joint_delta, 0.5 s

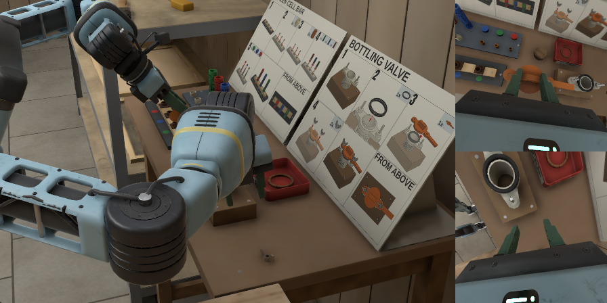R joints 110 46 -81 104 -97 76 -24, 549 -176 80, 21 25 -95, 97 -15 18, 50. L joints 121 35 -90 128 51 -92 -87, 506 108 145, 67 -1 -74, 0 -100 1, 35. Torso joints 400. Base. Camera 227 -1069 691, 27 83 -48, 95 -32 -2

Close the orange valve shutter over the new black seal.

R516497445369530629081476 L490284492318487486531466 B500500500
